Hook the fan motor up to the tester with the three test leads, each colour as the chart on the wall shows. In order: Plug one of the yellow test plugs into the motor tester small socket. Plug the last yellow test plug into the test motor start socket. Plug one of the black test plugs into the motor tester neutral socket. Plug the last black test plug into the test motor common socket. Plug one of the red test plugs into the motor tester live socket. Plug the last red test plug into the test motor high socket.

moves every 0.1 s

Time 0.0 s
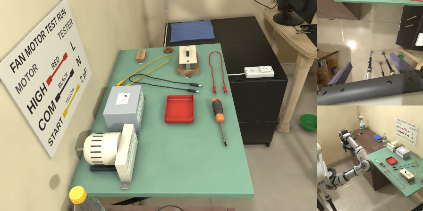C541 R619576406495600495478504597110e620558491

hold
B502502500
B507506501
B515512502
B522518503
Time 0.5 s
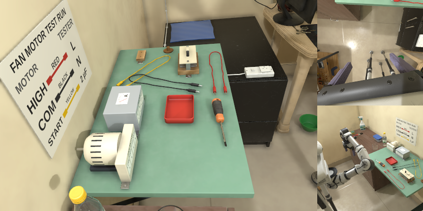C541 R614576403495600495477504597110e617558489

B529523504
B535528505
B541533505
B545537506
B548539506
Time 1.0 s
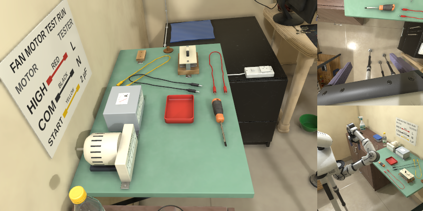C541 R591576388496600495475504597110e594558475

B550541507
B551542507
B551542507
B551541507
B549540507
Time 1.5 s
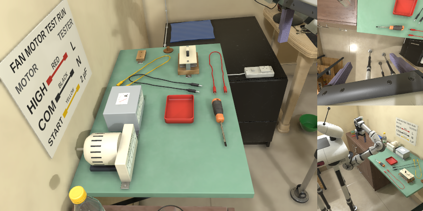C541 R561576367496600495473504596110e561558454

B546538506
B542534505
B537530505
B531525504
B524520503
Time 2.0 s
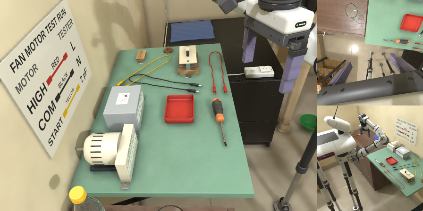C541 R539576351496600495471504596110e536558437

B518515502
B511509502
hold
hold
hold
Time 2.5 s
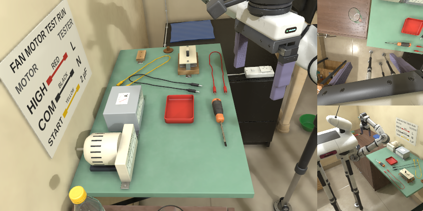C541 R535576348496600494471504596110e530558433

hold
hold
hold
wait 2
R498500500
R494500500499499499500e501501503
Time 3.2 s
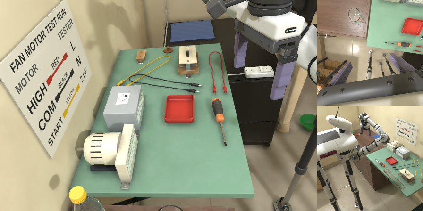C541 R535576348496600495471504596110e530558433

R489500500497497497500e501504506
R483501501495496496500e502507509
R477502502494495496500e503508511
R471502504492494496500e504509513
R464503507491493496500e505511516
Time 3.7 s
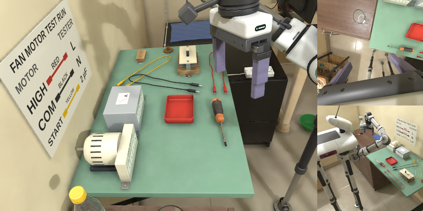C541 R524576349504599485464515592110e532561438

R458504510489493497500e506512517
R453506515488493499500e507514519
R448509521486493501500e509516521
R444512528486493503500e511517522
R440516536486494505500e512516521
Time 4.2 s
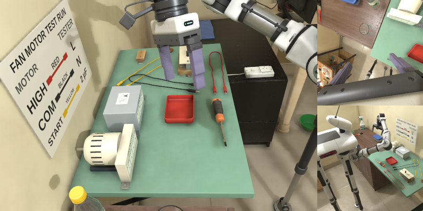C541 R498580358509593464452536580110e535569447

R439520544486495508500e515517523
R439524553487496511500e515521523
R442528561489497513500e516520522
R446532568491498514500e519520522
R451536575494499516500e521517521
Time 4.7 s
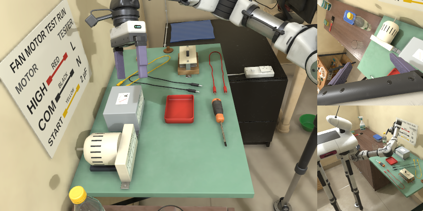C541 R466594388496583445438541567110e543579459

R458539580496500516500e520518519
R467541582499501516500e520519518
R475542582502501516500e521518517
R483541580504501515500e521516515
R490540576505501513500e517514512
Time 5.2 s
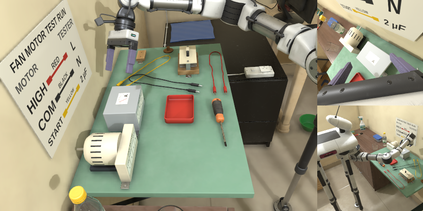C541 R449615431473578444429523566110e554589468

R496538570506501511500e515513510
R500534563507501509500e515512509
R503529554506501508500e513510507
R505525544506500506500e513507505
R506520534505500504500e510507504
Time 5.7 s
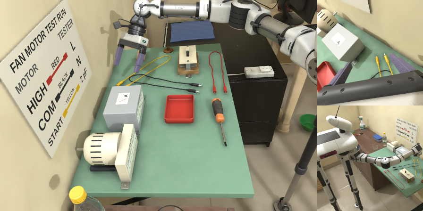C541 R449633463460578452427504568110e561596472

R504511522504500503500e507503503
R503507512e503504502
Re502501500
R499501500
hold
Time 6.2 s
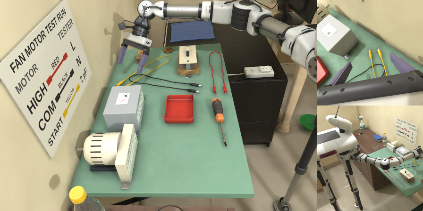C541 R451637470458579455427500568110e562597473

hold
hold
R502508501500500500460
R503516502500500500460
R503517502500500500460
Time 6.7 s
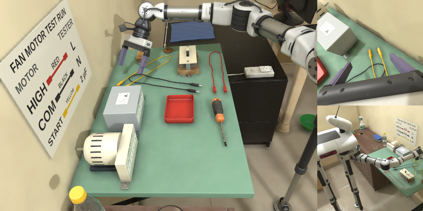C541 R451639470458579455427500568110e563598473

R502514501
R501508500500500500460
R501503500500500500460
R500500500500500500473
hold
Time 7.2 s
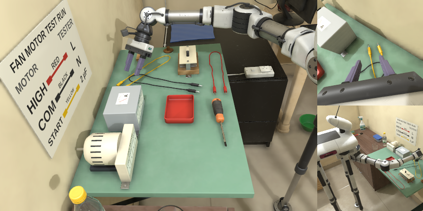C541 R452643470458579455427500568051e564600474

hold
hold
R498503498500500500476
R495507495
R493510492
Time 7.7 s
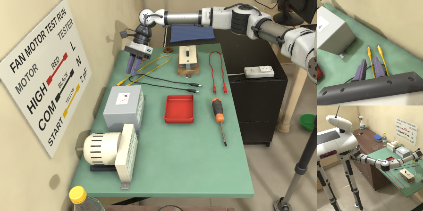C541 R450645469458579455427500568022e563601473

R493511491
R492512491
R492512492
R492512492
R493512492
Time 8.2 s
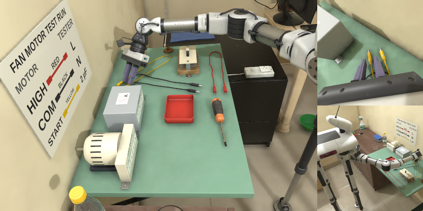C541 R446651464458579455427500568022e559604472

R494511493
R495510494
R496506496
R498503498
R498503498
R499503498500500500478
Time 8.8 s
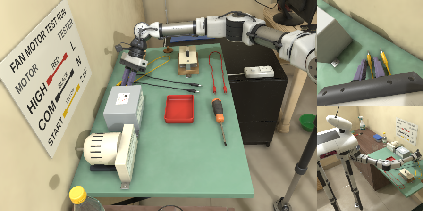C541 R444655462458579455427500568022e558606470

hold
hold
hold
R499503498499500500500
hold
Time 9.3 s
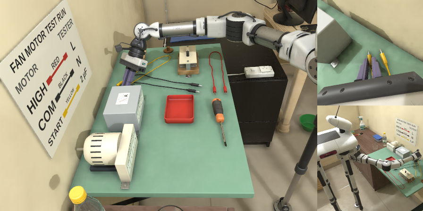C541 R444655462457579455427499568011e558606471

R500502498
R500499498
R500494498
R499485499
R500479500
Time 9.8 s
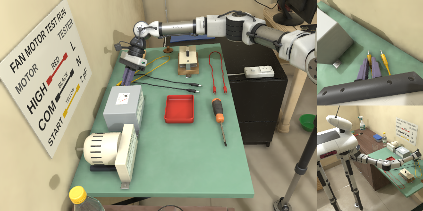C541 R444652462458578455427500568011e558605471

R500480500
R500483501
R500490501
R500496500
hold
hold
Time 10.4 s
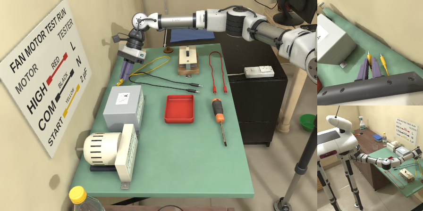C541 R444645462458578455427500568011e558601471

hold
hold
Re500510499
Re500513499
R502495498500502500500
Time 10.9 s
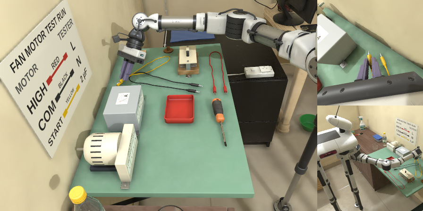C541 R444645462458578455427500569011e558604471

R506486495500504500500
R515473486501509500500e526490512
R526467476500514500500e541483517
R534472467500519500500
R540485463500522499500
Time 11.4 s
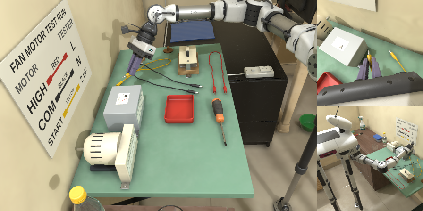C541 R456632450447579467446499584011e574597477

R542493460500523500500
R544498459499524500500
R544501459499524499500
R544503460500523499500e520464493
R539514464500522499500e508480495
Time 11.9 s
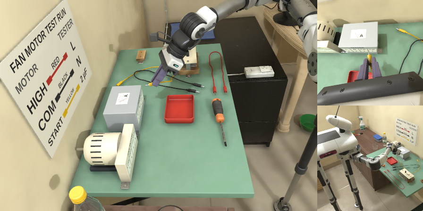C541 R480632428438578493487499599011e594577478

R531527469499520500500
R511534481499514500500
R489533493500509500500
R480523500
R483510501
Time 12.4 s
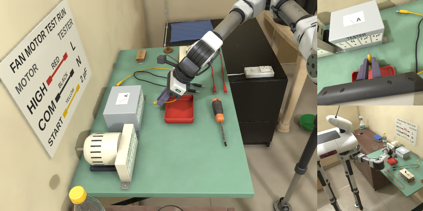C541 R480647422438578504505500600011e585582478

R491502501
hold
hold
R496500499
R491499498
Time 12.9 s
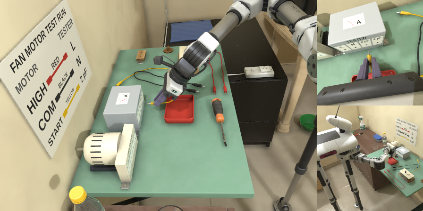C541 R478647422438578504505500600011e582583478

R489499498499500500500
R490500500
R492500500
R493500500
R493500501
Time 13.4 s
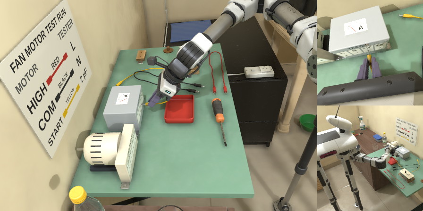C541 R473647422438578503505500600011e578583477

R493500501
R493500500e493496497
R492500501e493496497
R491500501500500500500e492500497
R492500501
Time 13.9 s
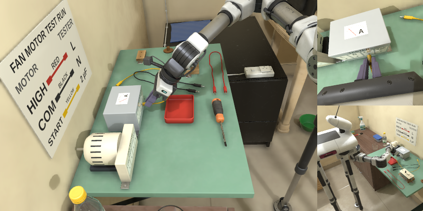C541 R470646422439579503505500600011e575582476

R490501501
R489501501
hold
hold
hold
R497500500
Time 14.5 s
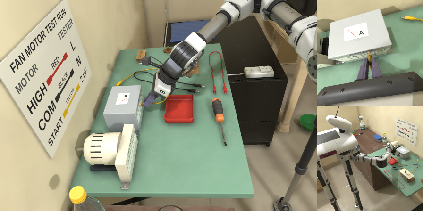C541 R469646422439579503505500600011e574582476

R501500500
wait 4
R502499500
hold
hold
R500500500
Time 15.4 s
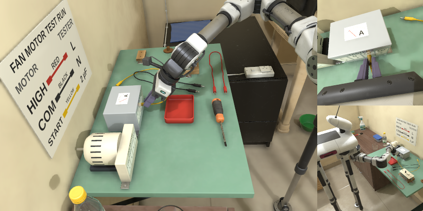C541 R469647422438578503505500600011e575583476

hold
hold
hold
R501500500500500500511
hold
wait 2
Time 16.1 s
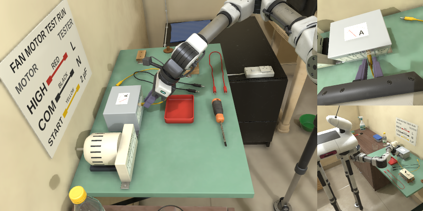C541 R469647422438578503505500600021e575583476

hold
hold
R501497500
R506489501
R507477504500498500500
R503462511500492500500
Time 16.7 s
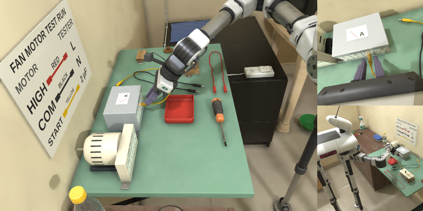C541 R471642423438578502504500600022e578580476

R494456521500487499500
R484466534500482499500
R476481544499478500500
R472493549499476501500
R472499549500475501500
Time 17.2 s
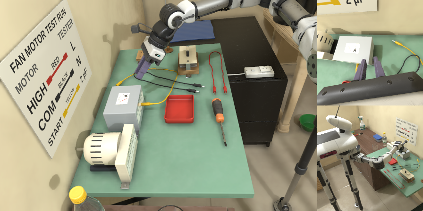C541 R462627442441579482471501596022e584582478

R473501549501474500500
R474502548501474500500
R477505544500477501500
R479507540500479501500
R483513533501483501500
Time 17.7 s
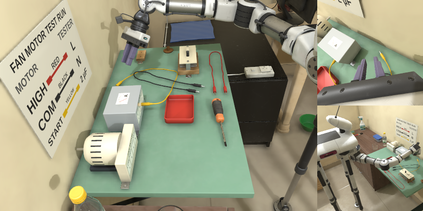C541 R449628466455579458433501574022e563596473

R486519526501486500500
R489523522501488500500
R490525517501489500500
R491527508501491500500
R491528501502493500500
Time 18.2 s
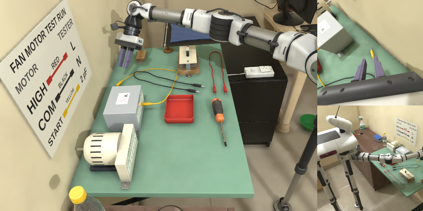C541 R442640476465578448418501557022e540600459

R493524498502496500500
R495517495
R497509497
hold
R499500500
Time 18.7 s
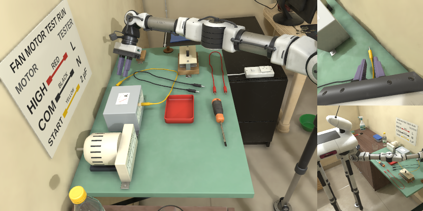C541 R440648474467579448416500554022e534602453

hold
hold
R499502498
R496506496
R494509494
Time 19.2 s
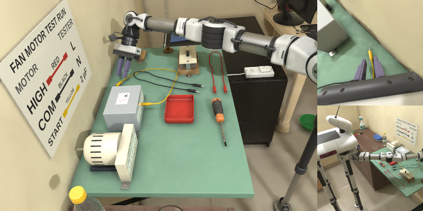C541 R439649474467579448416500554022e533602452

R492511491e481502479
R494512492e482502479
R495511491e492504489
R497508495500500500500e498504497
R498504497e497502496
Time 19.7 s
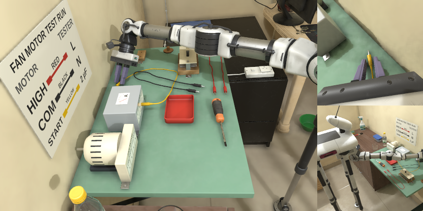C541 R436654470467579448416500554022e527604446

R499502498e497500496
hold
hold
R499502499500500500479
hold
hold
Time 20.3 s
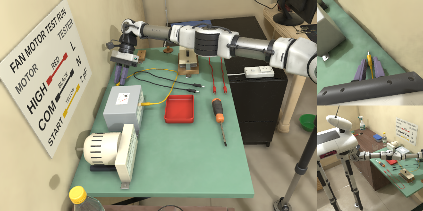C541 R436654470467579448416500554021e527604445

hold
hold
hold
hold
R500500499
R500496499e505500507
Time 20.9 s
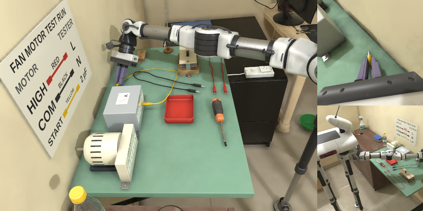C541 R436654469467579448416500554010e527604445

R500488500e508498510
R500481501e506494509
R500479500e503491505
R500481500e501491503
R500487500e500494501
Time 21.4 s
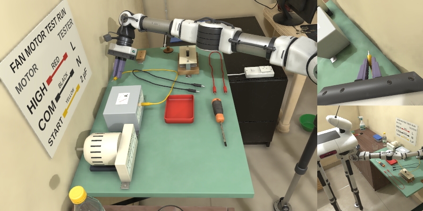C541 R436646469467579448416500554010e529601448

Re499497500
hold
hold
hold
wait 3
R499501500e496499494
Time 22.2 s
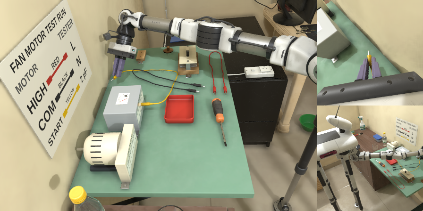C541 R436644469467579448416500554010e529600448

Re496499494
R500500499
hold
hold
R500500500
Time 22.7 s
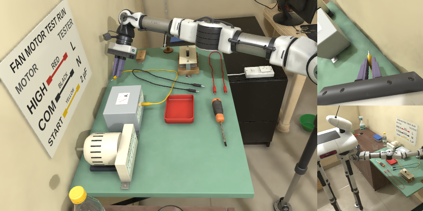C541 R436644469467579448416500554010e529600447

R500498500
R502492498500501500500
R504486496500502500500e529500531
R509475493500504500500
R512464488499506500500
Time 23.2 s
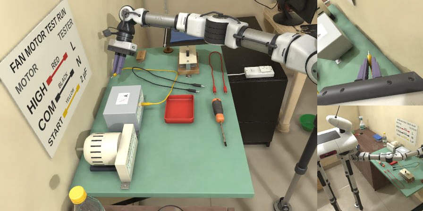C541 R437638467466579450418500557010e539599458

R517458484499507500500
R523457479500509500500
R529461473500510500500
R536470467499511500500
R539481463499513500500
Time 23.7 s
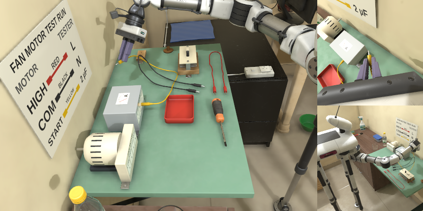C541 R451619455457579456429500570010e565592474

R541491461500513500500
R542497459500513500500e549482510
R543498459499514500500e548478506
R541499459499515500500e542476502
R537499456500515500500
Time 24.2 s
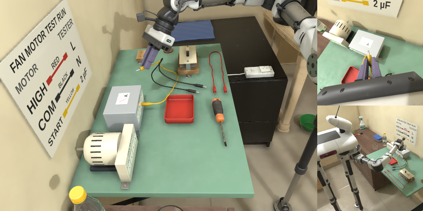C541 R473617433446578469450500586010e591582479

R531500452500514499500
R523500448500514499500e502464490
R515500445500514499500e483478492
R508500442500514500500e463493494
R504501442499514500500e447504493
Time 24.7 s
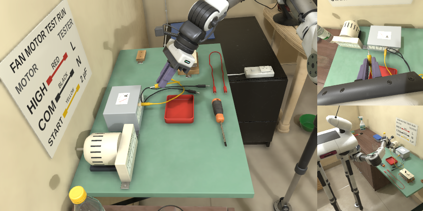C541 R485617405441579484473499596010e587569475

R502504442499514500500e439498486
R501511445500513500500e432502479
R501524450500513500500e432506474
R501536457500512500500e437507470
R499546467500511500500
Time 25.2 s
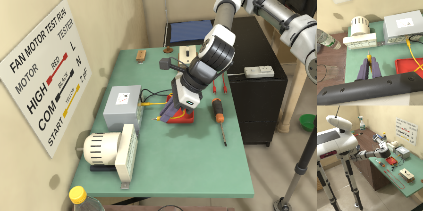C541 R486627377438579498497500600010e553571463

R495550477500509500500
R486544489500506500500
R480531497500503500500
R482516501
R487505501
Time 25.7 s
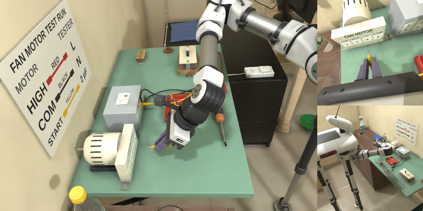C541 R479646371438579504506500600010e538580454

R493500501
hold
hold
hold
hold
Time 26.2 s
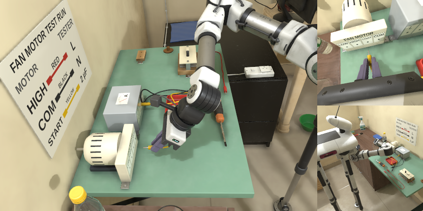C541 R477646371438578504506500600010e537580454

hold
hold
hold
R494501502500500499500
R488501503
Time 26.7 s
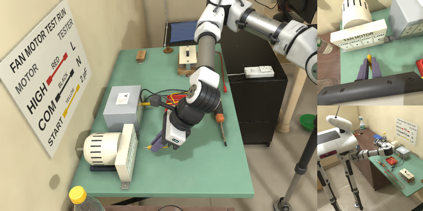C541 R476646372438579504506500600010e537580454

R485501503499500499500
R486500502499500499500
R489500501
R492500501
R493500501
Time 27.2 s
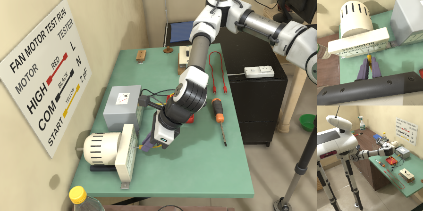C541 R470646373440580503506501600010e537581454

R493500500
R493500500
R492500501
R491500501e498498497
R492500501e498497497
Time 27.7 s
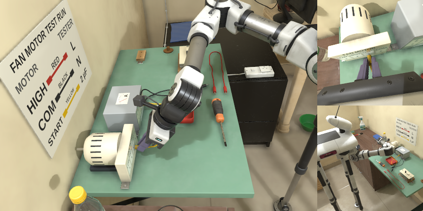C541 R467646373440580503506501600010e536581453

R491500501
R490501501
hold
hold
R494500500
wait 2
